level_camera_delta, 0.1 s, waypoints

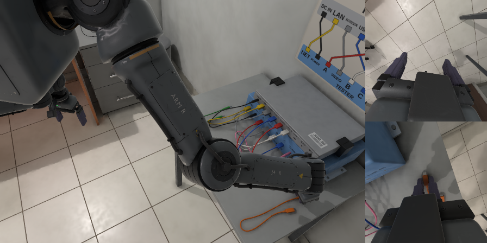R 407 808 348, 32 95 6, 21 -1 -98, 17. L -444 784 660, 0 100 0, 98 0 -19, 94. Base. Camera 1604, 1 77 64, 100 -1 0

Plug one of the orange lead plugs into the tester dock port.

R500500500500500500483 L500500500 B500500500
